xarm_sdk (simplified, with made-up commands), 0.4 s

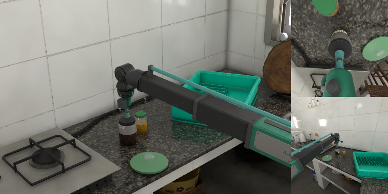R 772 -556 1013, 2 -1 -100, -89 46 -2, 0. Camera 550 1022 1793, 8 -91 -40, -100 -7 -3
arm.set_servo_cartesian([772.5, -555.6, 1012.9, -178.9, -0.2, -117.6])
arm.set_gripper_position(0)

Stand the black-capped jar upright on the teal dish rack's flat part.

arm.set_servo_cartesian([771.6, -555.0, 995.7, -179.9, 0.1, -117.6])
